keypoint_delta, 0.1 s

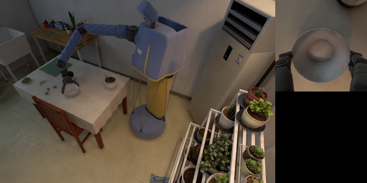R -767 1331 1319, 0 100 -1, 71 1 70, 152, tips 0 -96 174, 15 93 176, -15 95 175. Base. Camera 2140, 1 72 69, 100 -2 0

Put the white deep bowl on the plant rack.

R501499500503499504497499497t500516506i500488504m500486505 B500500500
